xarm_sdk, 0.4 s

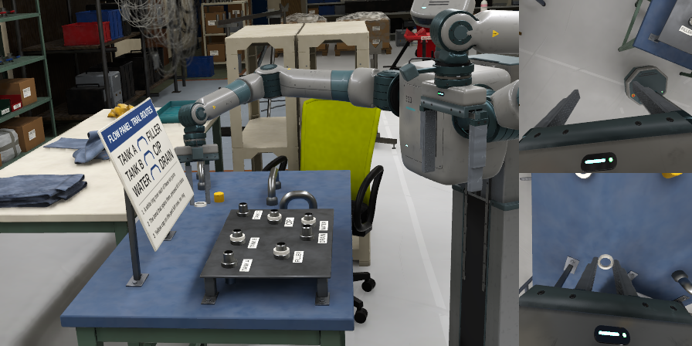R 648 -387 70, 7 28 -96, -99 15 -3, 37. L 421 529 351, 0 0 -100, 0 -100 0, 128. Base. Camera 1170 1548 725, -33 -90 -28, -93 36 -5
right.set_servo_cartesian([648.0, -387.2, 69.6, -178.2, 17.0, -98.2])
right.set_gripper_position(243)
left.set_servo_cartesian([421.4, 528.9, 350.6, 179.9, 0.1, 0.1])
left.set_gripper_position(850)
base.move(0.0, 0.0, 0.0)

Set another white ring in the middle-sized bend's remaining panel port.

right.set_servo_cartesian([616.5, -289.6, 99.2, -178.8, 16.8, -99.4])
right.set_gripper_position(204)
left.set_servo_cartesian([421.8, 529.4, 350.2, 180.0, 0.0, 0.1])
